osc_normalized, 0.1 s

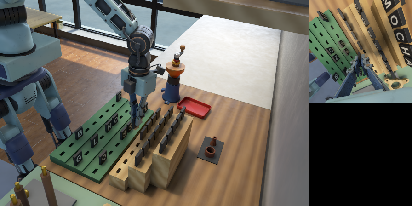R 568 -17 163, -1 1 -100, 97 -25 -1, 8. Base. Camera 868 -622 714, -30 76 -58, 91 42 7

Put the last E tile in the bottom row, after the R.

[0.026, -0.018, -0.019, 0.003, -0.004, 0.123, 1.00, 0.000, 0.000, 0.000]
